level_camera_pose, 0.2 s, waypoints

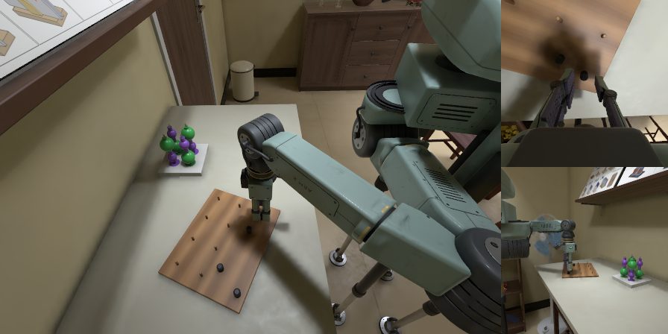R 9 525 349, 0 100 0, 11 0 99, 36. Base. Camera 583, -3 72 69, 100 4 0
R502631337500600500511500599036 B500500500

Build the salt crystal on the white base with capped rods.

R502633337500600500511500599027
